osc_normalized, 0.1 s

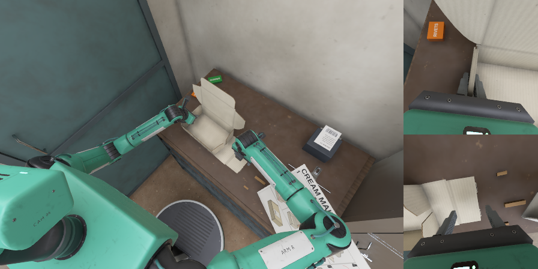R 542 -174 82, 1 4 -100, -25 -97 -4, 70. L 660 183 52, 57 -9 -82, -24 -97 -7, 13. Base. Camera 223 -278 1004, 32 34 -88, 51 -85 -14

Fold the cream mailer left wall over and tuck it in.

[-0.001, -0.004, 0.000, 0.000, 0.000, 0.000, -0.28, 0.004, 0.006, -0.028, 0.000, 0.000, 0.000, 0.67, 0.000, 0.000, 0.000]
